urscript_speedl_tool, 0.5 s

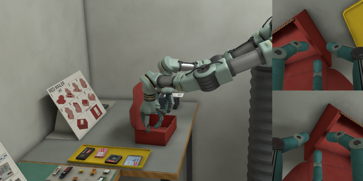R 119 642 1826, -9 99 -15, -33 -17 -93, 37, tips 0 -27 146, 23 13 146, -23 13 146. L 35 641 1592, -2 98 19, -33 17 -93, 37, tips 0 27 147, 23 -13 147, -23 -13 147. Base. Camera 1520, -1 28 96, 100 5 0

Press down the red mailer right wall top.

speedl(in_tool([-0.003, -0.002, 0.030, -0.01, -0.01, -0.02]), a=5) # right
rq_move(188) # right
set_thumb([0.000, 0.000, 0.000]) # right
set_index([0.000, 0.000, 0.000]) # right
set_middle([0.000, 0.000, 0.000]) # right
speedl(in_tool([0.000, 0.000, 0.000, 0.00, 0.00, 0.00]), a=5) # left
rq_move(188) # left
set_thumb([0.000, 0.000, 0.000]) # left
set_index([0.000, 0.000, 0.000]) # left
set_middle([0.000, 0.000, 0.000]) # left
set_base([0.000, 0.000, 0.000])
